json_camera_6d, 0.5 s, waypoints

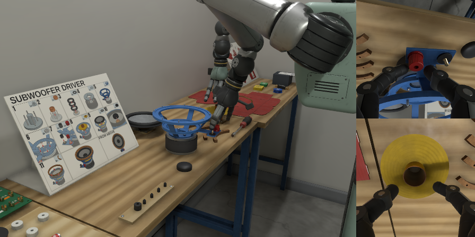R 187 -98 1599, -2 95 31, -47 27 -84, 48, tips 0 -34 145, 23 103 129, 0 32 147, -23 99 132. L 130 20 1245, -37 86 36, -37 21 -90, 21, tips 0 21 145, 23 -102 129, 0 -18 147, -23 -102 129. Base. Camera 1380, 3 -95 -32
{"right": {"position": [0.187, -0.098, 1.599], "rotation": [0.884, 0.163, -0.438, -0.467, 0.269, -0.842], "gripper": 0.048, "thumb": [0.000, -0.034, 0.145], "index": [0.023, 0.103, 0.129], "middle": [0.000, 0.032, 0.147], "ring": [-0.023, 0.099, 0.132]}, "left": {"position": [0.130, 0.020, 1.245], "rotation": [0.850, 0.469, -0.242, -0.374, 0.212, -0.903], "gripper": 0.021, "thumb": [0.000, 0.021, 0.145], "index": [0.023, -0.102, 0.129], "middle": [0.000, -0.018, 0.147], "ring": [-0.023, -0.102, 0.129]}, "base": [0.000, 0.000, 0.000]}

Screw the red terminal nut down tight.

{"right": {"position": [0.188, -0.098, 1.599], "rotation": [0.884, 0.164, -0.438, -0.467, 0.269, -0.842], "gripper": 0.048, "thumb": [0.000, -0.034, 0.145], "index": [0.023, 0.102, 0.129], "middle": [0.000, 0.033, 0.147], "ring": [-0.023, 0.103, 0.128]}, "left": {"position": [0.150, 0.022, 1.240], "rotation": [0.849, 0.470, -0.242, -0.375, 0.213, -0.902], "gripper": 0.020, "thumb": [0.000, 0.020, 0.145], "index": [0.023, -0.102, 0.130], "middle": [0.000, -0.018, 0.146], "ring": [-0.023, -0.102, 0.129]}, "base": [0.000, 0.000, 0.000]}
